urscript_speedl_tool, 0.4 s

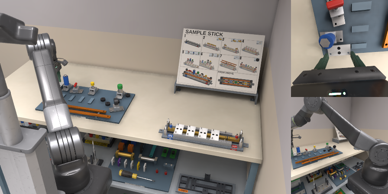R -515 887 1527, 0 100 0, -26 0 -97, 71. Base. Camera 933, -1 54 84, 100 1 0

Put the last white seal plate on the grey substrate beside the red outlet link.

speedl(in_tool([0.046, 0.011, -0.188, 0.00, 0.00, 0.00]), a=5)
rq_move(117)
set_base([0.000, 0.000, 0.000])
